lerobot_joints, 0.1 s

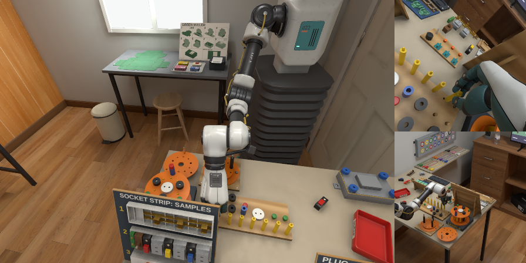R joints 38 16 68 18 -69 -7, 629 -357 97, 0 0 -100, 100 2 0, 4, tips 15 36 124, 23 56 126, 6 54 125, -10 41 59, -21 41 53. Torso joints 387. Base. Camera 954 -385 685, -76 -7 -65, -6 100 -4
{"j1.pos": 38.3, "j2.pos": 15.8, "j3.pos": 67.9, "j4.pos": 17.6, "j5.pos": -69.1, "j6.pos": -7.3, "grip.pos": 4, "thumb_x.pos": 14.7, "thumb_y.pos": 36.1, "thumb_z.pos": 124.2, "index_x.pos": 23.4, "index_y.pos": 55.7, "index_z.pos": 125.8, "middle_x.pos": 6.0, "middle_y.pos": 54.4, "middle_z.pos": 125.0, "ring_x.pos": -9.9, "ring_y.pos": 41.3, "ring_z.pos": 58.7, "little_x.pos": -21.4, "little_y.pos": 40.8, "little_z.pos": 53.0, "t1.pos": 387.1, "forward.pos": 0.0, "left.pos": 0.0, "turn_left.pos": 0.0}

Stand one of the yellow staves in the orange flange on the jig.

{"j1.pos": 33.2, "j2.pos": 19.0, "j3.pos": 80.8, "j4.pos": 23.5, "j5.pos": -77.0, "j6.pos": -9.1, "grip.pos": 0, "thumb_x.pos": 15.0, "thumb_y.pos": 41.7, "thumb_z.pos": 122.9, "index_x.pos": 22.6, "index_y.pos": 51.9, "index_z.pos": 124.5, "middle_x.pos": 5.8, "middle_y.pos": 51.6, "middle_z.pos": 123.5, "ring_x.pos": -10.0, "ring_y.pos": 41.5, "ring_z.pos": 58.5, "little_x.pos": -21.0, "little_y.pos": 41.0, "little_z.pos": 52.8, "t1.pos": 387.1, "forward.pos": 0.1, "left.pos": 0.1, "turn_left.pos": 0.0}
